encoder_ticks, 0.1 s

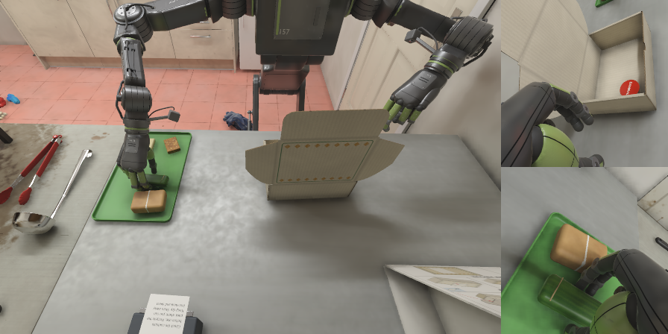R joints 68 72 -84 89 62 -42 36, 534 -449 21, 1 0 -100, 99 -12 1, 41, tips 15 18 125, 24 74 125, 7 75 126, -10 40 66, -21 39 60. L joints 63 62 -50 113 90 -71 -11, 454 215 174, 3 -1 -100, -57 82 -2, 36, tips 15 -21 125, 24 -72 125, 6 -72 125, -10 -40 66, -21 -39 59. Torso joints 379. Base. Camera 952 -154 588, -63 0 -77, -1 100 1
2818,2866,1098,3056,2749,1569,2456,41,15,18,125,24,74,125,7,75,126,-10,40,66,-21,39,60,2761,2758,1482,3329,3073,1241,1922,36,15,-21,125,24,-72,125,6,-72,125,-10,-40,66,-21,-39,59,379,0,0,2048

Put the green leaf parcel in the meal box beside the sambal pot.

2818,2866,1098,3056,2749,1569,2456,34,15,24,125,24,69,125,7,69,126,-10,41,66,-21,39,60,2761,2758,1482,3329,3073,1241,1922,35,15,-22,125,24,-72,125,6,-72,125,-10,-40,66,-21,-39,59,379,0,0,2048
